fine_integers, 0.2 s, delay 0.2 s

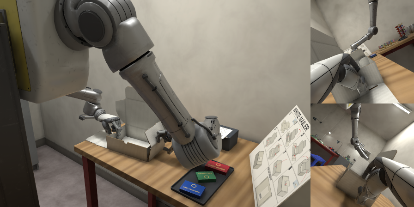R 489 -145 66, 0 70 -72, 0 72 70, 14, tips 16 29 122, 18 72 123, 7 47 80, -11 43 71. L 477 103 35, -17 -55 -82, -4 83 -56, 0, tips 19 -47 119, 18 -63 126, 7 -48 67, -12 -47 59. Base. Camera -362 -635 618, 80 49 -34, 53 -85 1
48903,-14503,6569,41,29102,11815,1432,1617,2903,12183,1790,7217,12317,679,4693,8005,-1076,4332,7134,47670,10305,3490,-183,-28376,8662,0,1946,-4734,11862,1842,-6320,12650,701,-4835,6746,-1153,-4707,5920,0,0,0

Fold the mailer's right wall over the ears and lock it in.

48794,-10364,6146,63,29524,10704,1469,1630,2884,12189,1697,7338,12474,601,4702,8030,-1075,4358,7095,47477,10078,2636,25,-28075,8669,0,2150,-6651,11048,2501,-3491,10718,700,-4837,6786,-1151,-4652,5973,2,-1,-2
